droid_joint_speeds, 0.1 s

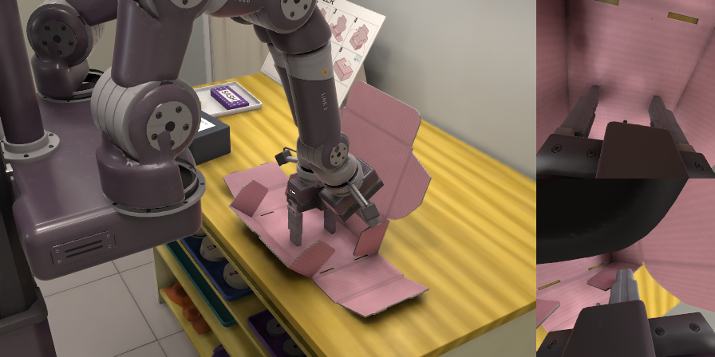R joints -9 15 79 73 1 -19 -83, 471 -124 93, 54 8 -84, 84 -1 54, 0. L joints -30 61 23 78 0 18 -59, 421 -19 15, 0 0 -100, -100 -2 0, 70. Torso joints 781. Base. Camera -152 -862 737, 42 75 -51, 87 -49 -1

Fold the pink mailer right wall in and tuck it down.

[0.02, -0.03, 0.20, 0.08, -0.17, -0.40, 0.08, 1.00, 0.00, 0.00, 0.00, 0.00, 0.00, 0.00, 0.00, 0.25, 0.000, 0.000, 0.000, 0.00]
